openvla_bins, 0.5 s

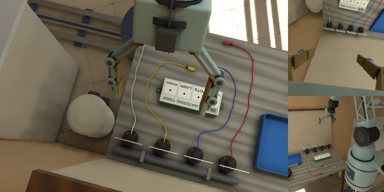R 34 16 565, -7 74 67, 98 19 -11, 176. Base. Camera 1036, 0 -20 -98

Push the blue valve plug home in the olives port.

144 122 152 158 165 158 183 128 128 128
